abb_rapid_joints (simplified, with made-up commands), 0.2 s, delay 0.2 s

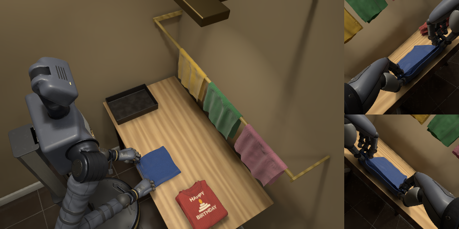R joints -42 17 -8 107 1 -3 7, 297 -200 837, 38 10 -92, 89 22 39, 0, tips 16 44 122, 21 58 125, 4 56 124, -12 53 122, -27 55 109. L joints -23 8 -47 97 -70 -34 71, 303 -32 839, 38 -11 -92, -88 25 -40, 0, tips 16 -44 122, 21 -58 125, 4 -58 124, -13 -54 122, -28 -57 109. Torso joints 881. Base. Camera 99 -693 2248, 33 49 -81, 86 -50 4
T_ROB_R: MoveAbsJ [-41.9,17.4,-8.5,107.4,1.1,-3.3,7.0], v10, fine, tool0;
T_ROB_R: g_MoveTo 0.0;
T_ROB_R: Set_thumb [16.0,44.4,121.6];
T_ROB_R: Set_index [21.1,57.8,125.2];
T_ROB_R: Set_middle [3.9,56.0,123.9];
T_ROB_R: Set_ring [-12.4,53.2,121.6];
T_ROB_R: Set_little [-27.4,55.3,109.5];
T_ROB_L: MoveAbsJ [-23.3,8.2,-47.1,97.0,-70.4,-34.3,71.4], v10, fine, tool0;
T_ROB_L: g_MoveTo 0.0;
T_ROB_L: Set_thumb [16.1,-44.0,121.7];
T_ROB_L: Set_index [21.2,-58.4,125.3];
T_ROB_L: Set_middle [3.9,-58.2,123.9];
T_ROB_L: Set_ring [-12.9,-54.1,121.6];
T_ROB_L: Set_little [-27.8,-56.6,109.0];
Set_torso [880.6];
Set_base [0.0,0.0,0.0];

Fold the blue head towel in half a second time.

T_ROB_R: MoveAbsJ [-36.9,23.0,-10.9,113.8,3.9,-16.5,8.6], v150, fine, tool0;
T_ROB_R: Set_thumb [16.3,52.8,118.2];
T_ROB_R: Set_index [20.2,48.0,122.3];
T_ROB_R: Set_middle [4.1,54.2,123.5];
T_ROB_R: Set_ring [-12.4,52.2,121.6];
T_ROB_R: Set_little [-27.4,54.3,109.5];
T_ROB_L: MoveAbsJ [-19.2,8.7,-47.1,103.6,-51.2,-40.6,54.2], v150, fine, tool0;
T_ROB_L: Set_thumb [16.2,-52.2,118.4];
T_ROB_L: Set_index [20.2,-48.6,122.4];
T_ROB_L: Set_middle [3.9,-55.1,123.9];
T_ROB_L: Set_ring [-12.9,-54.8,121.6];
T_ROB_L: Set_little [-27.8,-55.6,109.0];
Set_base [-0.1,0.0,0.0];
